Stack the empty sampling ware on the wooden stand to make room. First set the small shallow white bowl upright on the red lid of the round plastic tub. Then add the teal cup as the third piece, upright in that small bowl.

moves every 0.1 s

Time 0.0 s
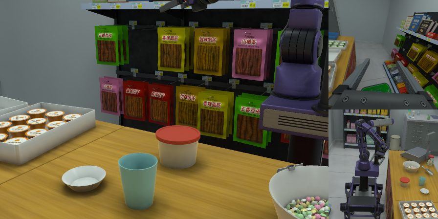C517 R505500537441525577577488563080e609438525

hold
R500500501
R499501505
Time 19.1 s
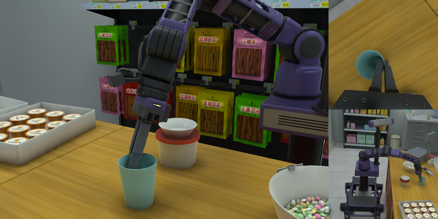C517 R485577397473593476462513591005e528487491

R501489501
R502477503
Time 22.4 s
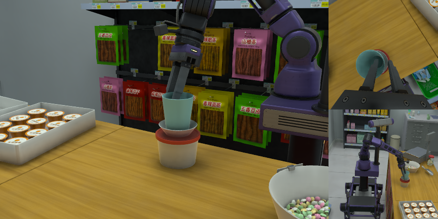C517 R504557442473593474457512589028e551459532

R501494501
R504484504
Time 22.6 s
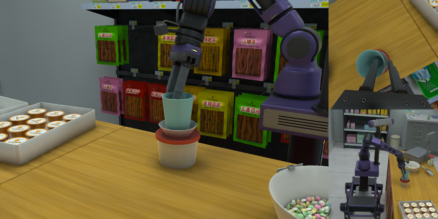C517 R504556443473593474457512589028e551458532

R508473507500500500523
R511464510
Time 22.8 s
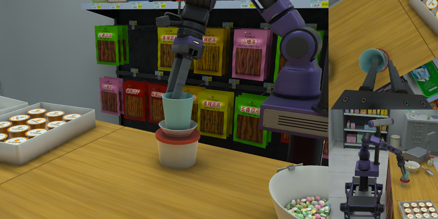C517 R506551444473593474457512589034e555456535

R512462511500500500540
R510466510500500500532e517496517
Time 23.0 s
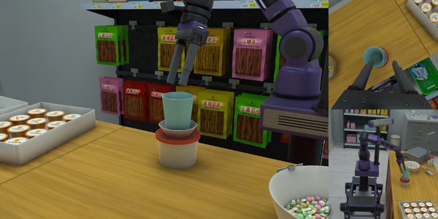C517 R508542447473593474457512589063e560454539

R508475507
R505483504
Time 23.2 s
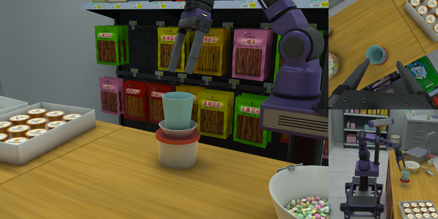C517 R510536448473593474457512589080e563454542

R503491502
R501497501
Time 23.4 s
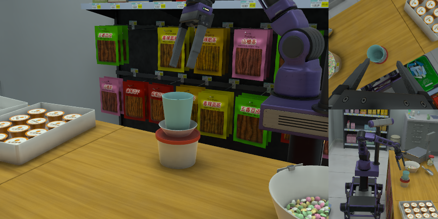C517 R511534449473593474457512589080e564454543

hold
hold
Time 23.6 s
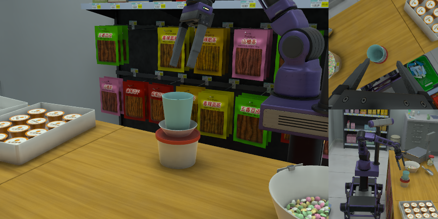C517 R511534449473593474457512589080e564454543

hold
hold
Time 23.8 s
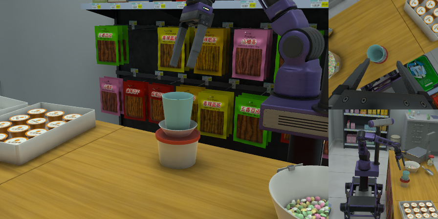C517 R511534449473593474457512589080e564454543

hold
hold
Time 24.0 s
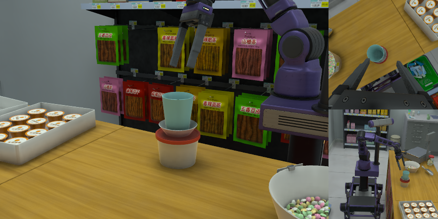C517 R511534449473593474457512589080e564454543

hold
hold
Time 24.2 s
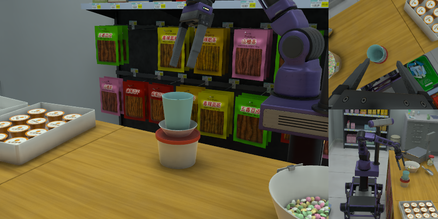C517 R511534449473593474457512589080e564454543

done
